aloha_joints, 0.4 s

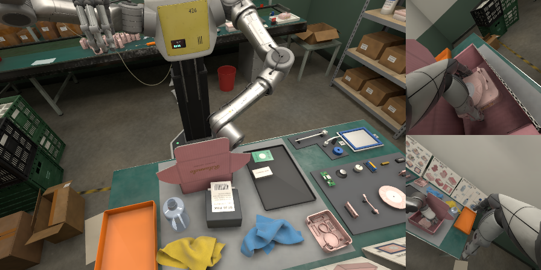R joints 94 80 -47 111 -90 97 -126, 510 -237 560, 0 0 -100, 100 0 0, 104, tips 9 -10 133, 25 112 135, 7 113 135, -11 113 131. L joints 66 25 -80 78 94 -43 -36, 638 -53 29, 0 0 -100, 1 100 0, 95, tips 10 5 134, 25 -107 136, 7 -107 136, -11 -107 131. Torso joints 790. Base. Camera 1095 -90 733, -69 7 -72, 20 98 -9
[1.150, 0.445, -1.389, 1.354, 1.636, -0.745, -0.633, 0.92, 0.010, 0.005, 0.134, 0.025, -0.107, 0.136, 0.007, -0.107, 0.136, -0.011, -0.107, 0.131, 1.648, 1.390, -0.822, 1.929, -1.569, 1.695, -2.208, 1.00, 0.009, -0.010, 0.133, 0.025, 0.112, 0.135, 0.007, 0.113, 0.135, -0.011, 0.113, 0.131, 0.790, 0.000, 0.000, 0.000]

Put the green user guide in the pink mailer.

[1.163, 0.457, -1.385, 1.379, 1.633, -0.753, -0.610, 0.96, 0.009, 0.007, 0.134, 0.025, -0.109, 0.136, 0.007, -0.109, 0.136, -0.011, -0.109, 0.131, 1.648, 1.390, -0.821, 1.929, -1.569, 1.695, -2.207, 1.00, 0.009, -0.010, 0.133, 0.025, 0.112, 0.135, 0.007, 0.113, 0.135, -0.011, 0.113, 0.131, 0.790, 0.000, 0.000, 0.000]
